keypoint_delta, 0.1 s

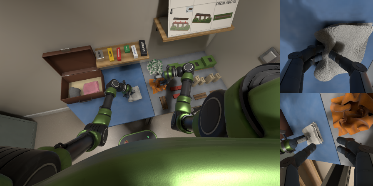R 141 777 444, -50 87 1, 87 50 -2, 46, tips 0 -32 145, 12 31 147, -12 31 147. L -87 916 397, 14 99 4, 96 -14 23, 8, tips 0 12 142, 12 -12 144, -12 -14 145. Base. Camera 939, 0 91 41, 100 0 0

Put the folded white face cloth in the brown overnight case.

R500500500496498501504503500t500501500i500499500m500500500 L496484497501500504516499508t500481491i500516494m500518493 B500500500
